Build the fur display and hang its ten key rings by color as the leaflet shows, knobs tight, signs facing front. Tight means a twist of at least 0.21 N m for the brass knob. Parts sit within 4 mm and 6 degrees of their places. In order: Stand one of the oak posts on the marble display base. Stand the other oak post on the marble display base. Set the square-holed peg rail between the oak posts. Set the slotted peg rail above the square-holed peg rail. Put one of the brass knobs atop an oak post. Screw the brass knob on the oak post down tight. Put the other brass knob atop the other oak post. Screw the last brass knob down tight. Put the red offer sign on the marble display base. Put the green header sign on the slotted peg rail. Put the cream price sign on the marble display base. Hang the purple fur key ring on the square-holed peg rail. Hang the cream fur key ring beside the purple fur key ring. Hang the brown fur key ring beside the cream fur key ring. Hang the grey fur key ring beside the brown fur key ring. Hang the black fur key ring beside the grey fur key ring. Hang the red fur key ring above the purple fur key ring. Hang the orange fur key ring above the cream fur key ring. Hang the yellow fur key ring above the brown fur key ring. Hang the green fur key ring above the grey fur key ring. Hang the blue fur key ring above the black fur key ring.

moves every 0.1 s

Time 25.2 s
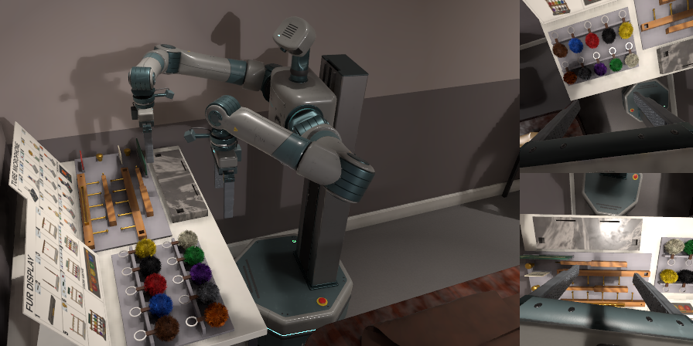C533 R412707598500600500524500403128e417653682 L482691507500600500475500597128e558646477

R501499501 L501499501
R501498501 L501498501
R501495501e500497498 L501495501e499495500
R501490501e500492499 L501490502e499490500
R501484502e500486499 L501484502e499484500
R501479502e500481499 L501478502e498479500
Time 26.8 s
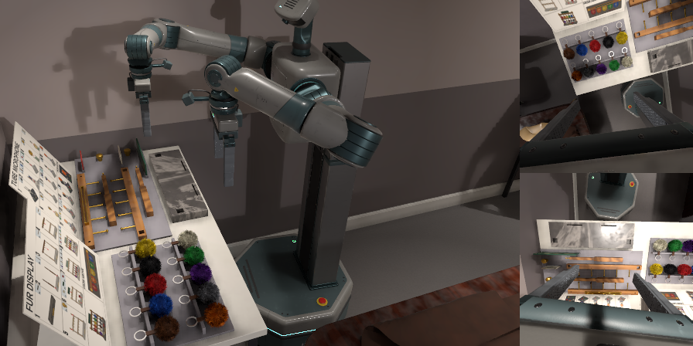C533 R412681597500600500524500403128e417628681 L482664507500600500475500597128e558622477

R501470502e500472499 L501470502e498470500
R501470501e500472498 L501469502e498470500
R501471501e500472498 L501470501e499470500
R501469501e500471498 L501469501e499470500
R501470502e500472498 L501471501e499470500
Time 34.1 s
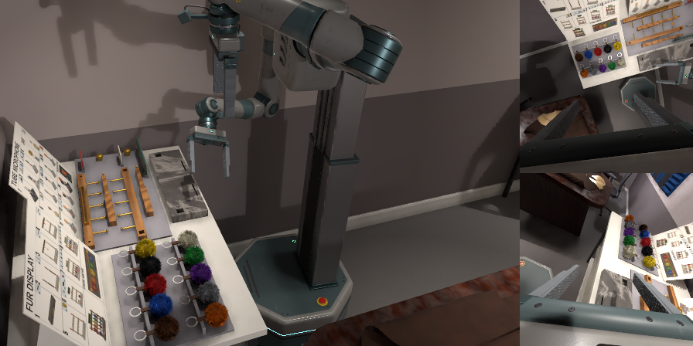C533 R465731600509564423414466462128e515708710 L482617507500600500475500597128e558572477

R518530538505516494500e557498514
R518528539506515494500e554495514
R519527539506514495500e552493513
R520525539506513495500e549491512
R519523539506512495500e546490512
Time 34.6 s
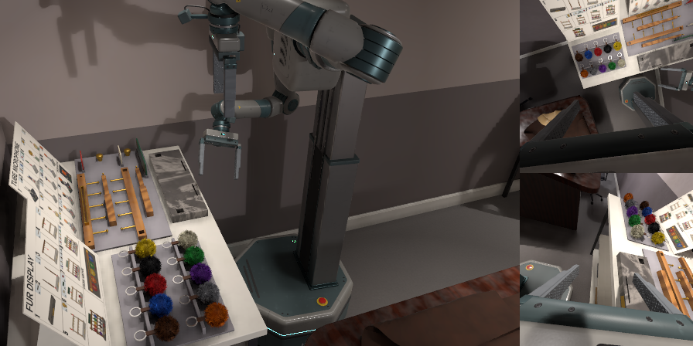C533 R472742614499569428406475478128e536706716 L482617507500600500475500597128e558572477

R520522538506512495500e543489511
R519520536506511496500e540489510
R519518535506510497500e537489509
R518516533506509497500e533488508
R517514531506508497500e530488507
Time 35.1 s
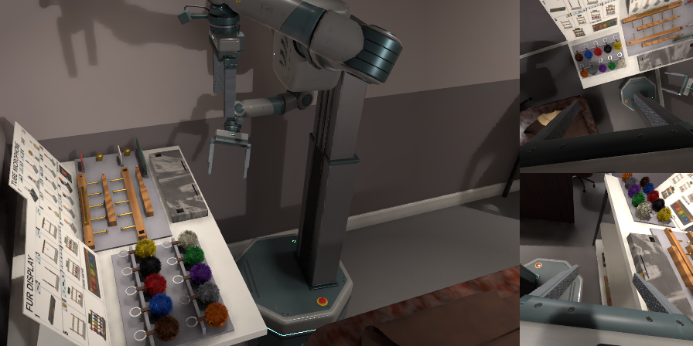C533 R479750628493575434402482490128e552701720 L482617507500600500475500597128e558572477

R516512528505507497500e526489506
R514510526505506498500e524490505
R513509523504505498500e521491504
R511507520504504498500
R510506517503503499500
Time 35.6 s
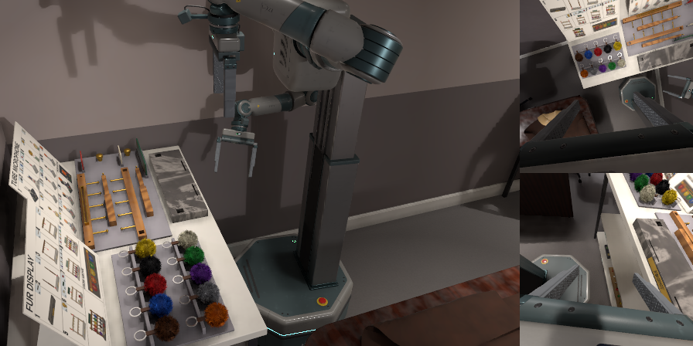C533 R484754637491578439401485496128e562697723 L482617507500600500475500597128e558572477

R508504513502503499500
R506503510
R504501506501501500500
R502500504
R501500502501500500500
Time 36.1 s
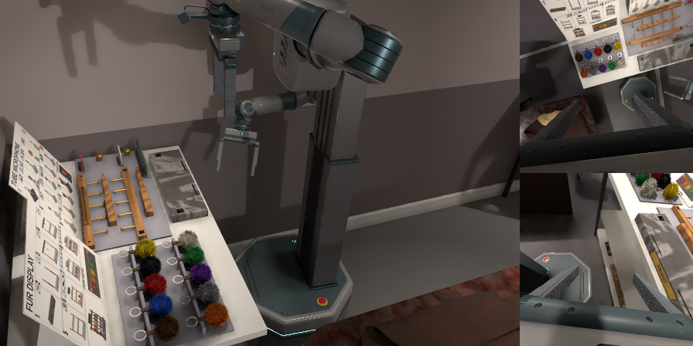C533 R486755640490580441401486498128e565695724 L482617507500600500475500597128e558572477

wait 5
R501499502
hold
hold
hold
B500500498
B500502491
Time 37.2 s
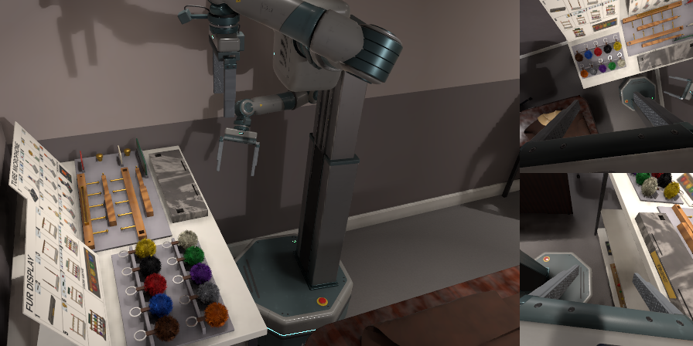C533 R486755641490580441401486498128e565695724 L482617507500600500475500597128e557572477

B499504478
B499506464
B499508451
B499510441
B498511432
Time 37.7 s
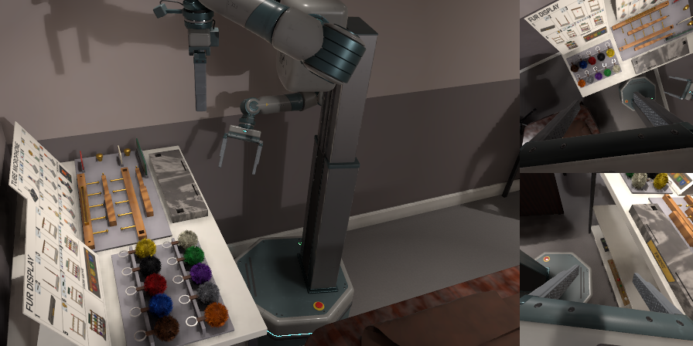C533 R487755647482580443402486512128e578696718 L465617515500600500489500599128e535572475

B498512426
B498513423
B498513424
B498512427
B499512433
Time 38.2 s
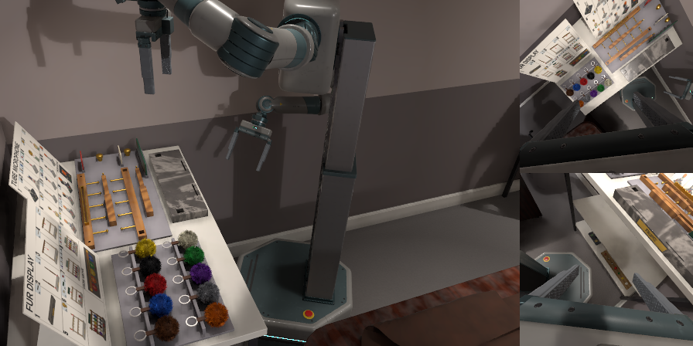C533 R493755658467580450409486538128e599695703 L436617538500600500517500599128e493572480

B499510441
B499508452
B499506464
B499504478
hold
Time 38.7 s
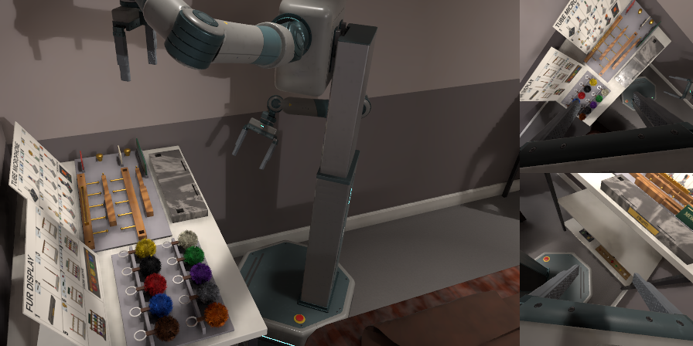C533 R498755664459580456416486552128e610695691 L422617554501600500532500595128e469572488

hold
hold
hold
hold
L500493502500500500460
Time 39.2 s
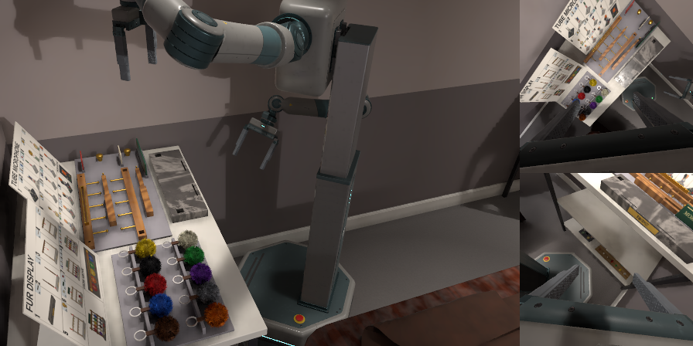C533 R498755664459580456416486552128e610695691 L422617554500600500532500595128e469572488

L499490503500500500460
L494495508500500500460e491497506
L488508513499501501500e485503508
L482527517499503501500e479508511
L478543520498506501460e478507512
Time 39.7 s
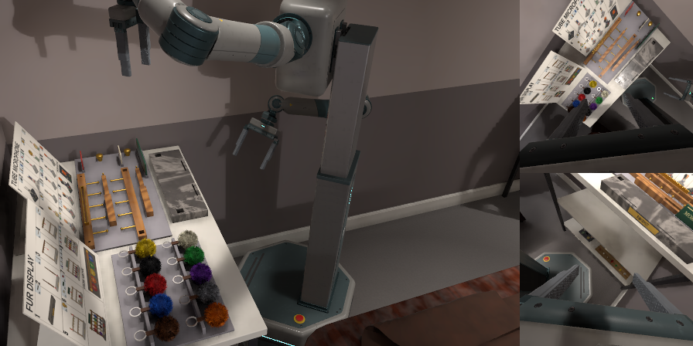C533 R498755664459580456416486552128e610695691 L418618557500600499533501594088e465572490

L476557522497509501460e475505516
L474567523495512501470e472502519
L473573523494514502500e467502525
L472576523494516502500e464502530
L472577523494517501500
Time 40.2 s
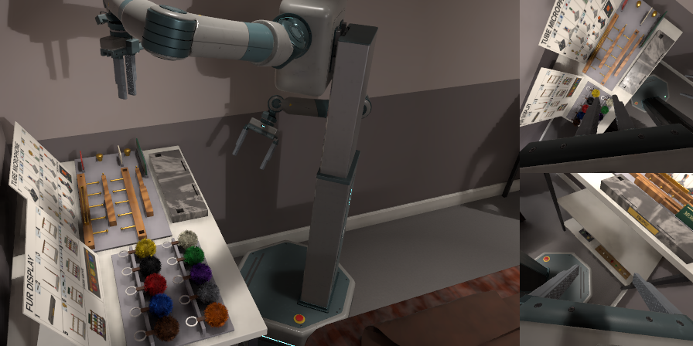C533 R498755664459580456416486552128e610695691 L407644565499600493547507588030e453572499

L472578522494518500500
L472578522493518499500
L472579521493518498500e454517549
L472579521493518497500e454520554
L472578522494518496500
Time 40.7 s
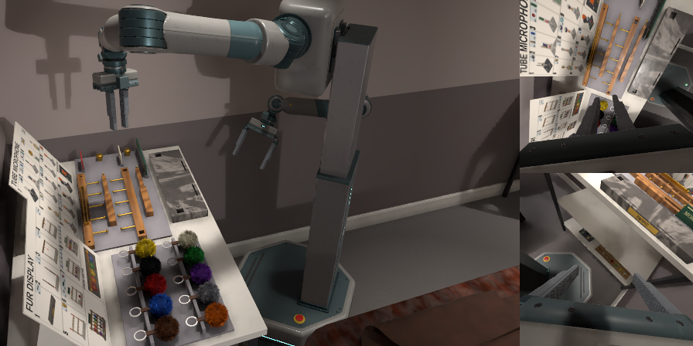C533 R498755664459580456416486552128e610695691 L396675574500599483567513573030e435577516

L472578523494518494500
L472577523494518493500
L471577524495517492500e468562553
Re498501500 L471576525496516492500e473570553
L472577525496514491500
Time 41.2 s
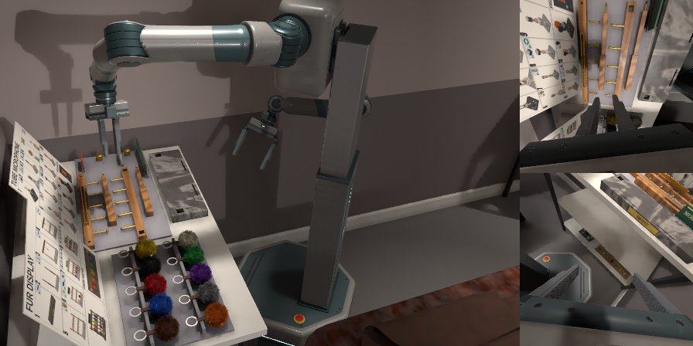C533 R498755664459580456416486552128e610695691 L384706582506597475583509555030e419596539

L473577524497514492500
L476577522497513492500
L479575520497512494500
L485565515498509496500e500558556
L490550509499507498500e503544542
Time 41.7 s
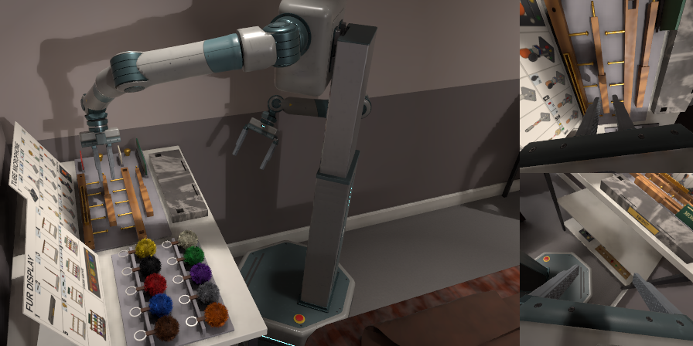C533 R498755664459580456416486552128e610695690 L374736591513594469592500540030e415622563

L495532505
hold
L499506500500501501500
hold
hold
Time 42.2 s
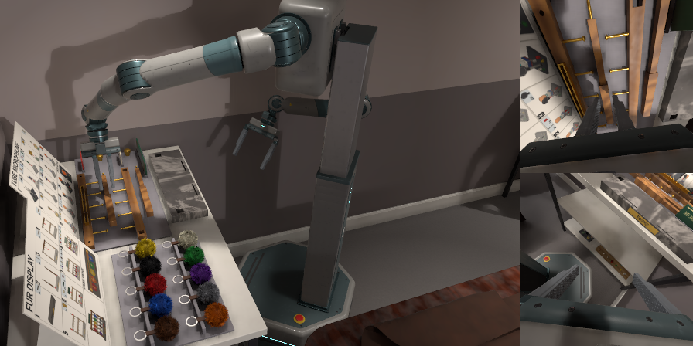C533 R498755664459580456416486552128e610695690 L373744592513594469593500537030e416629569

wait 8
L502498501
hold
hold
L502498500
hold
hold
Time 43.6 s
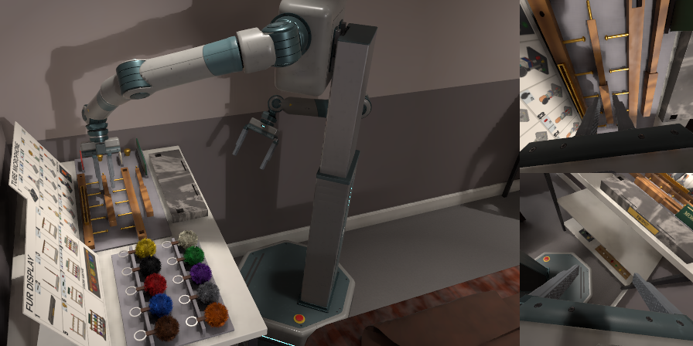C533 R498755664459580456416486552128e610695690 L373744592512594468593500536030e416629569

hold
L500507499
L500516498499500500500
L500527497
L500533497
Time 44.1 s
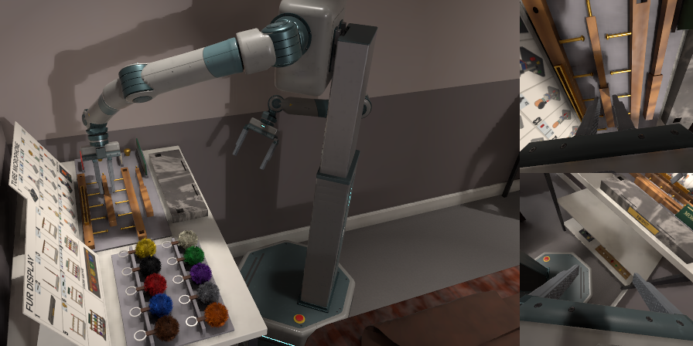C533 R498755664459580456416486552128e610695690 L372749591513594468593500537030e417632571

L500531498
L501525499
L501514499
L502507500
hold
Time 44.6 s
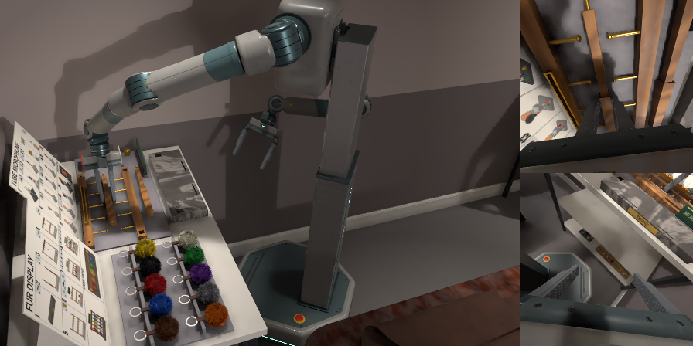C533 R498755664459580456416486552128e610695690 L373757591513594468593500537030e419641576

hold
L501499500
hold
L501498500500500500471
hold
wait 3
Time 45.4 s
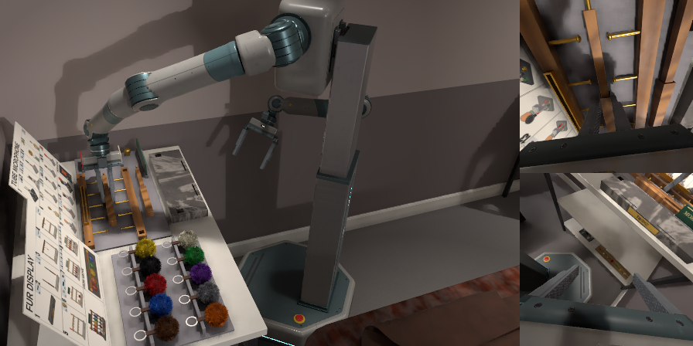C533 R498755664459580456416486552128e610695690 L372758591512594468593500536023e420641576

hold
L501497500
L501491500
L501483500
L502473502502499500500e492475485
L504464506505499501500e490466475
L511457515510498502500e491457461
